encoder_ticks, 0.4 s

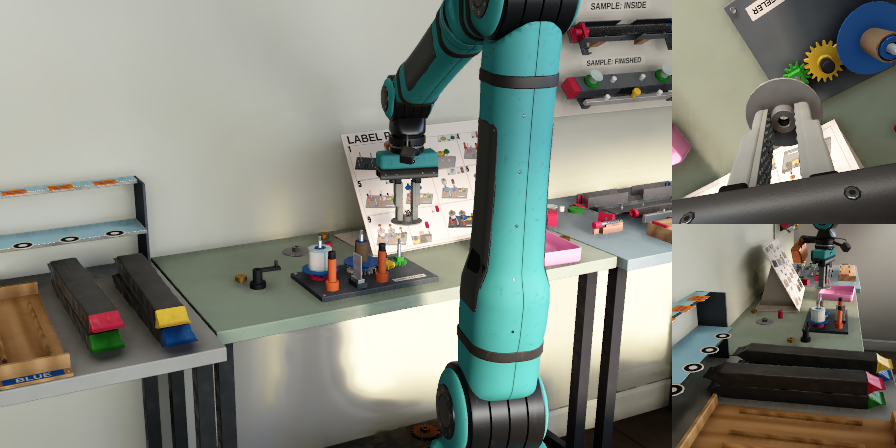R joints -2 -8 125 -1 63 3, 531 16 111, 0 -1 -100, 0 100 -1, 18. Camera -1042 405 568, 95 -15 -28, -16 -99 -1
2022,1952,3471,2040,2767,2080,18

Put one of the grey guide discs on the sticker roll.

1852,1929,3463,2047,2800,2247,0
